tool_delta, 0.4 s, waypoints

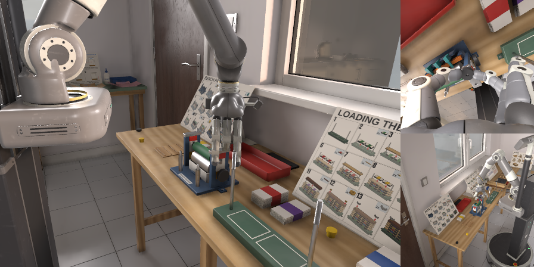R 83 325 830, 0 100 1, -7 1 -100, 19, tips 0 -22 157, 30 103 174, 0 20 159, -30 99 175. Base. Camera 463, 0 32 95, 100 -2 0

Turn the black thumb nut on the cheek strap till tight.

R501499500499501560485t500513493i500506496m500479488r500500500 B500500500
